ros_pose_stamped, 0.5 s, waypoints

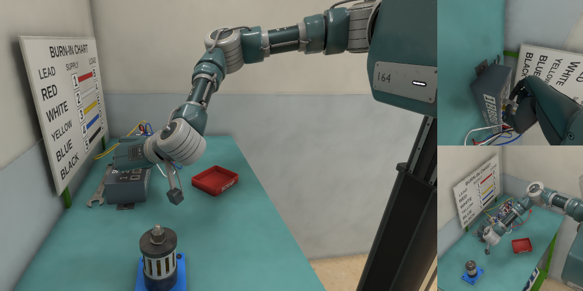R 617 -178 896, 4 -84 -54, 100 6 -1, 4, tips 18 33 107, 18 59 109, 7 45 62, -10 43 55, -22 43 50. Base. Camera 520 414 1194, -18 -90 -39, -98 18 4
pose: {position: {x: 0.6173, y: -0.1779, z: 0.8962}, orientation: {x: 0.598, y: 0.640, z: -0.334, w: 0.347}}
gripper: {position: 0.0040}
thumb: {thumb_x: 0.0176, thumb_y: 0.0328, thumb_z: 0.1067}
index: {index_x: 0.0181, index_y: 0.0587, index_z: 0.1090}
middle: {middle_x: 0.0065, middle_y: 0.0449, middle_z: 0.0625}
ring: {ring_x: -0.0098, ring_y: 0.0431, ring_z: 0.0554}
little: {little_x: -0.0221, little_y: 0.0425, little_z: 0.0504}
base: {forward: 0.0000, left: 0.0000, turn_left: 0.000}

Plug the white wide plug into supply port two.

pose: {position: {x: 0.6170, y: -0.1761, z: 0.8941}, orientation: {x: 0.582, y: 0.631, z: -0.357, w: 0.368}}
gripper: {position: 0.0000}
thumb: {thumb_x: 0.0195, thumb_y: 0.0458, thumb_z: 0.0996}
index: {index_x: 0.0210, index_y: 0.0448, index_z: 0.1009}
middle: {middle_x: 0.0065, middle_y: 0.0450, middle_z: 0.0624}
ring: {ring_x: -0.0099, ring_y: 0.0432, ring_z: 0.0553}
little: {little_x: -0.0218, little_y: 0.0425, little_z: 0.0503}
base: {forward: 0.0002, left: 0.0006, turn_left: 0.000}
